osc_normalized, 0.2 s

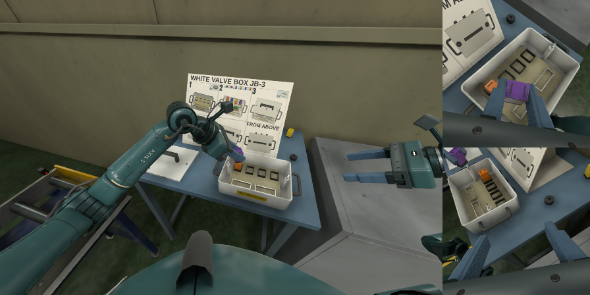R 332 -387 144, 54 54 -64, 71 -70 1, 79. L 433 -104 127, 8 -71 -70, -99 -10 0, 27. Base. Head -7 41. Camera 113 -10 441, 75 -9 -66, -12 -99 0

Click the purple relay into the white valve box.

[0.000, 0.000, 0.000, 0.000, 0.000, 0.000, -0.44, -0.042, -0.292, -0.002, 0.002, 0.003, -0.311, 0.69, 0.000, 0.000, 0.000, 0.000, 0.000]
